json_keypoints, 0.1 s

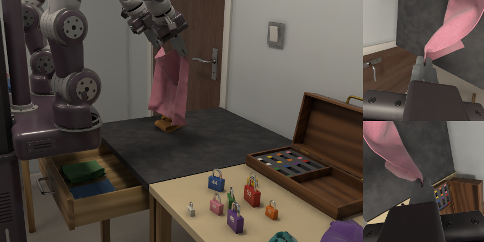R 428 -97 1159, 53 13 -83, 85 -11 52, 2. L 426 94 1159, 54 0 -84, -84 -3 -54, 3. Base. Camera -203 -1276 1363, 45 84 -31, 88 -47 2
{"right": {"points": [364.4, -112.9, 1259.0, 419.2, -95.7, 1153.1, 437.7, -98.0, 1164.6]}, "left": {"points": [361.7, 94.1, 1260.7, 416.3, 93.2, 1153.2, 435.6, 93.9, 1165.4]}, "base": [0.0, 0.0, 0.000]}

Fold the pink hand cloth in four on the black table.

{"right": {"points": [364.4, -112.9, 1259.1, 419.9, -95.8, 1153.6, 436.8, -97.9, 1164.1]}, "left": {"points": [361.6, 94.1, 1260.7, 415.1, 93.1, 1152.6, 436.6, 93.9, 1166.2]}, "base": [-0.2, 0.0, 0.000]}
